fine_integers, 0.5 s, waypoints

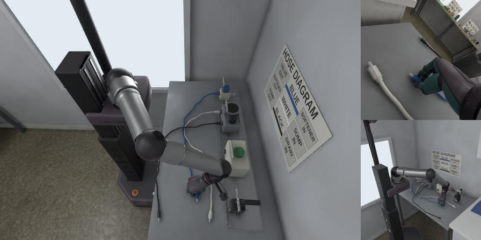R 395 -331 16, 0 -2 -100, -96 -28 1, 9, tips 17 33 125, 21 59 127, 3 55 125, -12 50 121, -28 50 109. Base. Camera 365 -591 975, -6 60 -80, 100 5 -4
39547,-33074,1611,24978,-18789,172,881,1724,3309,12476,2053,5868,12698,301,5513,12494,-1219,5013,12110,-2807,5035,10932,0,0,0

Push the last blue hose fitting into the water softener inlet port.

40023,-28725,4866,27354,-15161,201,0,2024,7114,10662,1928,3233,11570,426,4562,12027,-1156,4628,11922,-2789,5070,10928,1,6,4
